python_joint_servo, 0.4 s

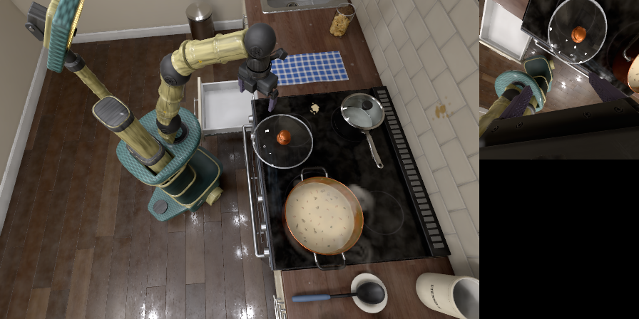R joints 58 16 -9 49 3 115 -65, 246 -368 1225, 0 0 -100, 0 -100 0, 110. Torso joints 512. Camera -133 -643 1864, 26 26 -93, 65 -76 -3
arm.servo_j([1.013, 0.285, -0.150, 0.858, 0.046, 2.001, -1.138])
arm.gripper.move(0.110)
torso.move(0.512)

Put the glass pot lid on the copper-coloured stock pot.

arm.servo_j([1.012, 0.282, -0.155, 0.879, 0.055, 1.978, -1.104])
arm.gripper.move(0.107)
